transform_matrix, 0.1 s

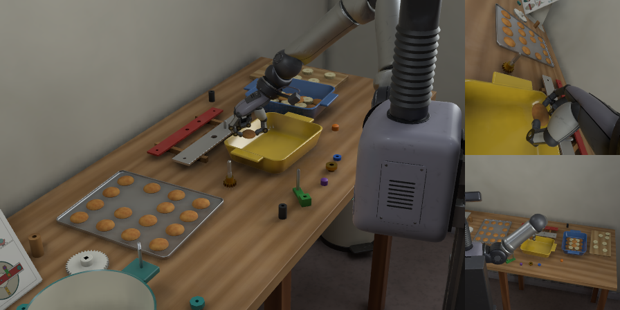R 432 -353 59, 0 0 -100, 89 45 1, 18, tips 13 18 90, 14 60 92, 6 37 56, -9 35 50. Base. Camera 17 1021 822, 27 -83 -49, -95 -30 -3
matrix: -0.449 0.894 0.005 0.432 0.894 0.449 0.004 -0.353 0.001 0.006 -1.000 0.059; gripper: 0.018; thumb: 0.013 0.018 0.090; index: 0.014 0.060 0.092; middle: 0.006 0.037 0.056; ring: -0.009 0.035 0.050
base: 0.000 0.000 0.000

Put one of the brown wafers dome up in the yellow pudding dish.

matrix: -0.449 0.893 0.004 0.431 0.893 0.449 0.003 -0.353 0.000 0.005 -1.000 0.056; gripper: 0.003; thumb: 0.013 0.020 0.090; index: 0.014 0.056 0.091
